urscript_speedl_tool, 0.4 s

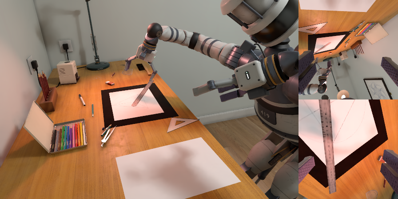R -74 356 1030, -39 91 11, -88 -41 25, 120. L 139 239 516, -72 51 48, -68 -36 -64, 120. Camera 1201, -2 43 90, 100 6 0

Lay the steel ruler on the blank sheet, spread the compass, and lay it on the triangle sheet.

speedl(in_tool([0.002, -0.010, 0.020, 0.00, -0.02, -0.01]), a=5) # right
rq_move(85) # right
speedl(in_tool([0.000, 0.000, 0.000, 0.00, 0.00, 0.00]), a=5) # left
rq_move(0) # left
